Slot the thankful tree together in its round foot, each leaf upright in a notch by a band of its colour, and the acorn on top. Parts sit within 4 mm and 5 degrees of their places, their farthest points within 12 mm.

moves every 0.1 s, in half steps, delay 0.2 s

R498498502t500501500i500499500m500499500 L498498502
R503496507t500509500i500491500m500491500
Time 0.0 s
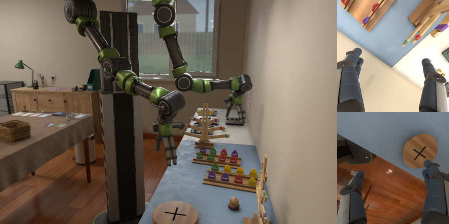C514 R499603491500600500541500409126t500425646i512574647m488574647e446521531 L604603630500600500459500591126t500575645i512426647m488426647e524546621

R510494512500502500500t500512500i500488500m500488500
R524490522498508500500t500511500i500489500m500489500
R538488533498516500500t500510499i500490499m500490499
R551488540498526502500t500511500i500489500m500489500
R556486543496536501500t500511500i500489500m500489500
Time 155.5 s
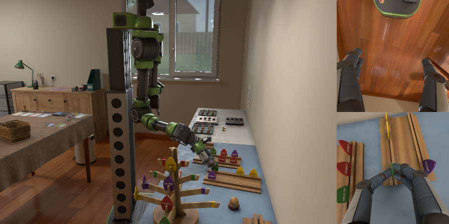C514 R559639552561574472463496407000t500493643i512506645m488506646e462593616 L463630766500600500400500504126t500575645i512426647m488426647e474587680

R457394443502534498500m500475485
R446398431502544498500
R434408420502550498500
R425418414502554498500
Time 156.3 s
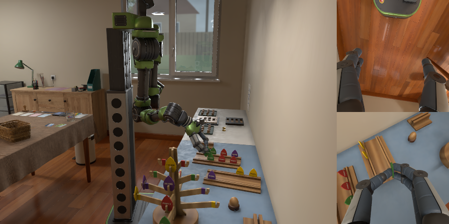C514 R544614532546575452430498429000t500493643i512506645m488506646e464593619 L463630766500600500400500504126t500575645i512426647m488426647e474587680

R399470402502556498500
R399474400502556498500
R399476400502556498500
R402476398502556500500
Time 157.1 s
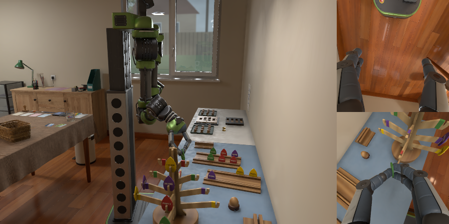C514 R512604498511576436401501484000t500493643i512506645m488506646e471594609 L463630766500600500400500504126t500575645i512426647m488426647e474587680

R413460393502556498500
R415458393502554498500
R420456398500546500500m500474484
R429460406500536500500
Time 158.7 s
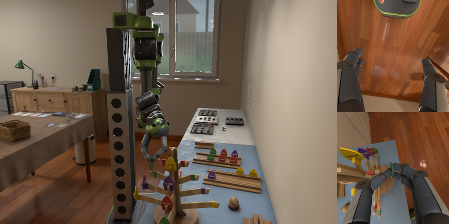C514 R488596466483577439404502529000t500493643i512506645m488506646e474591582 L463630766500600500400500504126t500575645i512426647m488426647e474587680

hold
R499498504
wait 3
R502500502500502502500
R502504502
R503508503499504504500
R503512503
R503514503501502504500
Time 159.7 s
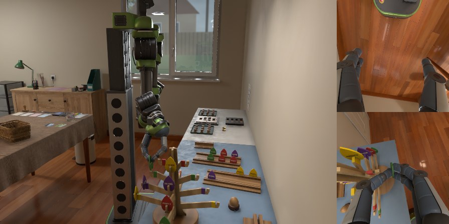C514 R488596466482577439405501530000t500493643i512506645m488506646e474591582 L463630766500600500400500504126t500575645i512426647m488426647e474587680

R504514501
R506512501501500504500
R506512501501500504500
R504512501501500506500t500527484m500473483
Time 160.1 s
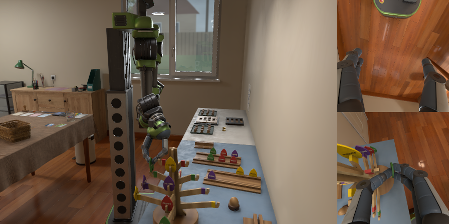C514 R489599466479577439405499531000t500493643i512506645m488506646e474591583 L463630766500600500400500504126t500575645i512426647m488426647e474587680

R503514503
R502514502501500506500
R502514502
R502514500501500504500
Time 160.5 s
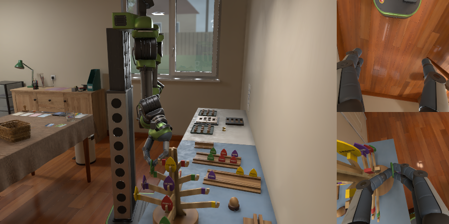C514 R490600466477576439405496531000t500492644i512506645m488506646e475592583 L463630766500600500400500504126t500575645i512426647m488426647e474587680

R502514500
R502512502
R500510502
R500508502
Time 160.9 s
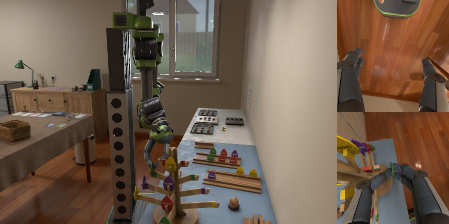C514 R490603466475576440405494531000t500492644i512506645m488506646e475592584 L463630766500600500400500504126t500575645i512426647m488426647e474587680

hold
hold
hold
R500500502t500514493i500487494m500485493
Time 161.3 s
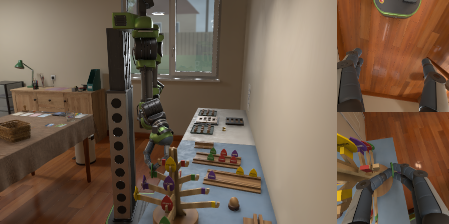C514 R490604466475576440405494531000t500492644i512506645m488506646e475592584 L463630766500600500400500504126t500575645i512426647m488426647e474587680

R500498502t500501500i500499500m500499500
R500498502497496495500t500499500i500501500m500501500
R500496502496492489500t500498500i500503500m500503500
R498490508496492489500t500497499i500503499m500503499
R500480516
R502466527i500501500
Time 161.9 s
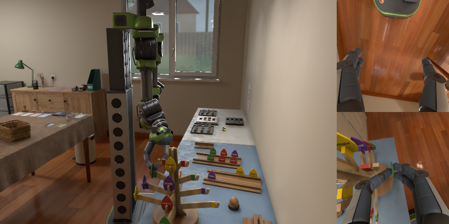C514 R490603466480576438404498529002t500489644i512509646m488509646e474592585 L463630766500600500400500504126t500575645i512426647m488426647e474587680

R506458538t500498501i500504501m500504501
R510462539t500497502i500504501m500504501
R514474540500498500500t500497502i500504501m500504501
R527488543500496500500
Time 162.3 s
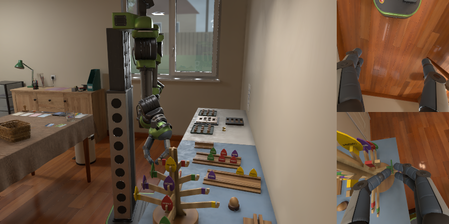C514 R491598471482576438404500528008t500487644i512512646m488512646e474592588 L463630766500600500400500504126t500575645i512426647m488426647e474587680

R544500553500492500500t500498500
R564510572500482500500t500499500i500501500m500501500
R581516588498472502500
R592520602498460502500
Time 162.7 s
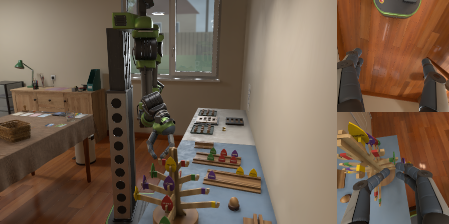C514 R498598480485576437403499522013t500484645i512514647m488514647e474593593 L463630766500600500400500504126t500575645i512426647m488426647e474587680

R599522608498452500500
R600522610500448500500
R602524611500446500500
R602526611500446500500
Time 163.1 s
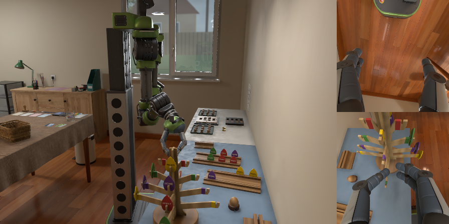C514 R511601494498575434400499502013t500484645i512515646m488515647e471594606 L463630766500600500400500504126t500575645i512426647m488426647e474587680

R604526611500446500500
R602526611500446500500
R602526613498446500500
R598526612498446500500
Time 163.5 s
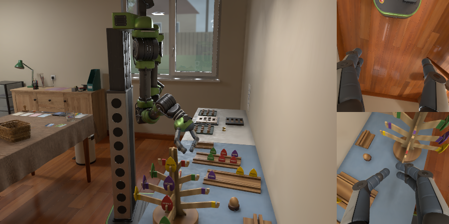C514 R530605513518575436404498470013t500484645i512515646m488515647e467593615 L463630766500600500400500504126t500575645i512426647m488426647e474587680

R598528614498444500500
R593530617500444500500
R591532618500444500500
R583536623500446500500
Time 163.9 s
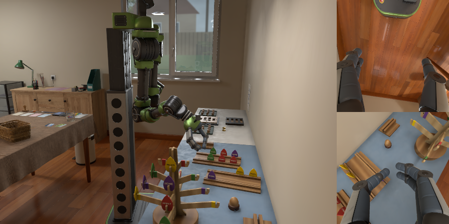C514 R543609528533574442415497447013t500484645i512515646m488515647e462592619 L463630766500600500400500504126t500575645i512426647m488426647e474587680

R577540624500446500500
R572546627500446500500
R570548626500446500500
R568552626500446500500
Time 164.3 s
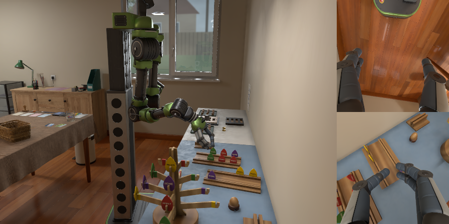C514 R556615548548574453433496426013t500484645i512515646m488515647e457592619 L463630766500600500400500504126t500575645i512426647m488426647e474587680

R567552623500448500500
R563554614500456500500
R558550601500466500500
R546546580500478500500
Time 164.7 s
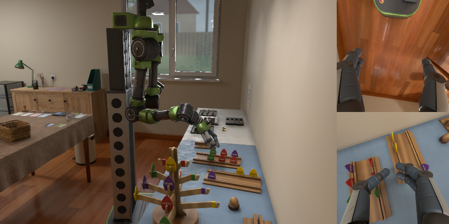C514 R568624569559574469458495409013t500484645i512515646m488515647e454592616 L463630766500600500400500504126t500575645i512426647m488426647e474587680

R534542559
R519540535
R508536518502496500500
R503528507
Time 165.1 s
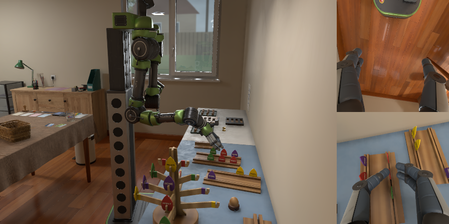C514 R573630578561574473464495407013t500484645i512515646m488515647e454592613 L463630766500600500400500504126t500575645i512426647m488426647e474587680

R500520502
hold
R500506500
hold
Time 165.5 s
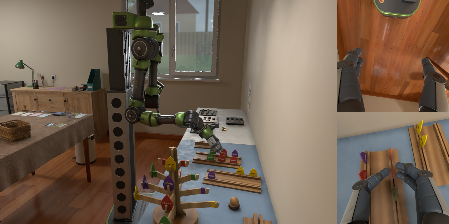C514 R574634579561574474465496406013t500484645i512515646m488515647e455592612 L463630766500600500400500504126t500575645i512426647m488426647e474587680

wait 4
R498500500
R498500498
hold
hold
hold
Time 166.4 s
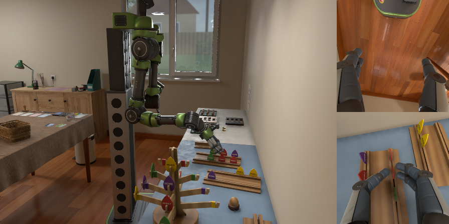C514 R574634579561574474465496406013t500484645i512515646m488515647e455592612 L463630766500600500400500504126t500575645i512426647m488426647e474587680

R498508500
R498520502498500498500
R496538501
R498550502t500503500i500496500m500496500
R498550500t500504500i500495500m500495500
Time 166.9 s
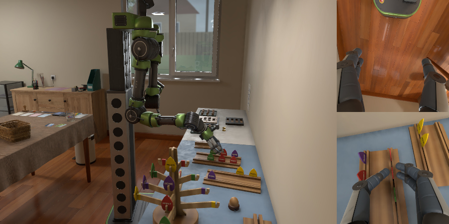C514 R574637579562574474465496406013t500484645i512515646m488515647e454592612 L463630766500600500400500504126t500575645i512426647m488426647e474587680

R498542500t500504500
R498526500t500504500i500495500m500495500
R498514500t500504500i500495500m500495500
Rt500504500i500495500m500495500
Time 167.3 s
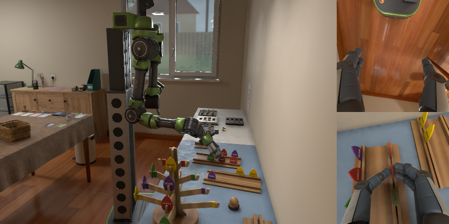C514 R574644579562574474465496406004t500488645i512510647m488510647e455592612 L463630766500600500400500504126t500575645i512426647m488426647e474587680

R500500500t500501500i500498500m500498500
R500490500t500512494i500491495m500491495
R500478500t500524486i500482490m500482490
R498458498t500531478i500475485m500475485
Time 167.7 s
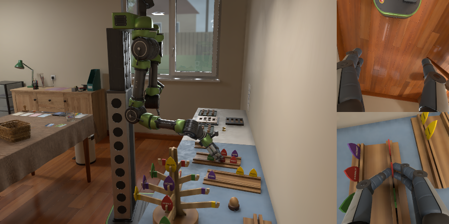C514 R573644579562574474465496406000t500491645i512507647m488507647e455592612 L463630766500600500400500504126t500575645i512426647m488426647e474587680

R493438492
R485416474500502500500t500529481
R475402454500506500500
R462396430500516500500i500475485m500475485
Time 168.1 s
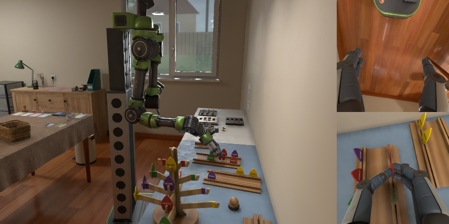C514 R573634577562574473465496406000t500493643i512506646m488506646e454592613 L463630766500600500400500504126t500575645i512426647m488426647e474587680

R449400415502526500500
R436408402502536498500
R427418396502544498500
R419426392502548498500
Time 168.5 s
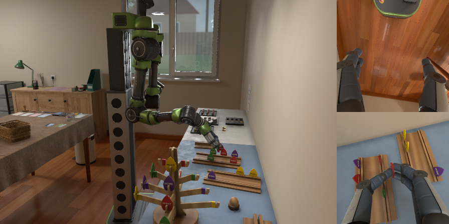C514 R565619564558574466453497412000t500493643i512506646m488506646e455592616 L463630766500600500400500504126t500575645i512426647m488426647e474587680

R418432392500552498500
R414438391500552498500
R412442390500552498500
R410444388502552498500
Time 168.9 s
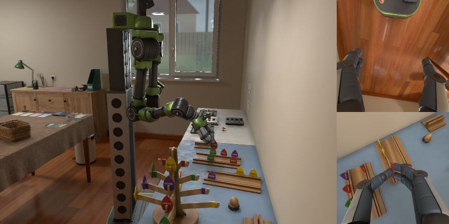C514 R554610549550574455434498425000t500493643i512506646m488506646e457591620 L463630766500600500400500504126t500575645i512426647m488426647e474587680

R410446388502552498500
R411448386502552500500
R411450386502554500500
R411450384500554500500
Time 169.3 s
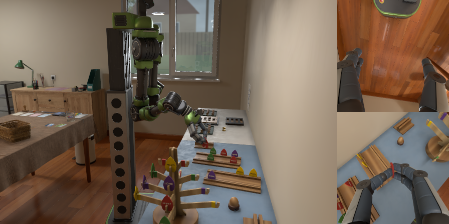C514 R540602531537574444416500445000t500493643i512506646m488506646e462592620 L463630766500600500400500504126t500575645i512426647m488426647e474587680

R411450384502554498500
R411452384500552498500
R413452384502552498500
R413452382502552500500
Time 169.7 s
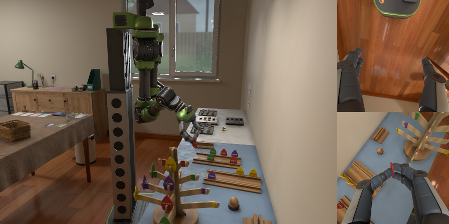C514 R527594513520575437404501471000t500493643i512506646m488506646e469594612 L463630766500600500400500504126t500575645i512426647m488426647e474587680

R413452382502552498500
R414454381502552498500t500527482
R414456381500552498500
R414456379500550500500
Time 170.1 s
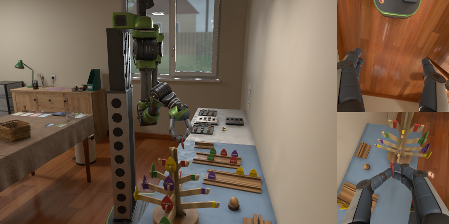C514 R512587492501576435400502501000t500493643i512506646m488506646e474594598 L463630766500600500400500504126t500575645i512426647m488426647e474587680

R418458381500546500500
R426464389500538500500
R435470404500528500500
R453482424
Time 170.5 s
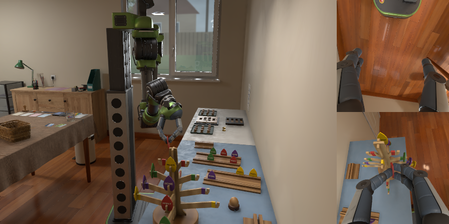C514 R500581475488577437403503522000t500493643i512506646m488506646e476591582 L463630766500600500400500504126t500575645i512426647m488426647e474587680

R467494444500508500500
R487508466500504500500
R500518484
R505518495
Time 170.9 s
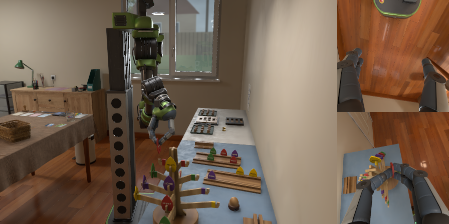C514 R494580464483577438405503530000t500493643i512506646m488506646e477588573 L463630766500600500400500504126t500575645i512426647m488426647e474587680

R506514499
R503508503
R502504502
hold
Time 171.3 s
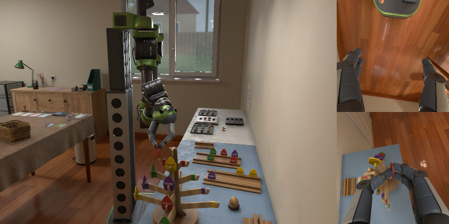C514 R495583464483577438405502530000t500493643i512506646m488506646e477589574 L463630766500600500400500504126t500575645i512426647m488426647e474587680

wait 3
R498498502
hold
R497498503
hold
Rt500527483i500474484m500474484
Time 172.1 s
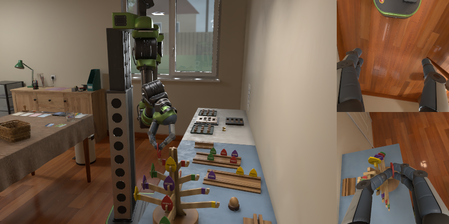C514 R495583464483577438405503530000t500493643i512506646m488506646e477589574 L463630766500600500400500504126t500575645i512426647m488426647e474587680

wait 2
R500500502500500502500
R502502502499500504500
R504502501501500506500
R506502501501502506500
R506504501
R506508501501502504500
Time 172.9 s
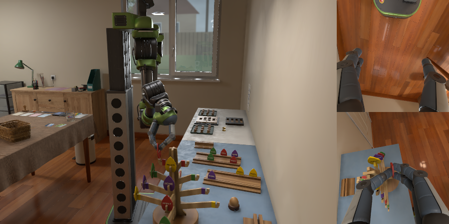C514 R496584464481576438405500530000t500493643i512506646m488506646e477589574 L463630766500600500400500504126t500575645i512426647m488426647e474587680

R506512501501500504500
R504512501
R503512503501500504500
R503512503501500504500
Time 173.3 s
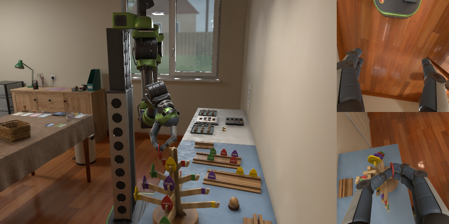C514 R497585464479576439405498531000t500493643i512506646m488506646e478589574 L463630766500600500400500504126t500575645i512426647m488426647e474587680

R503512503501500506500
R504514501
R504514501501500506500
R502514500
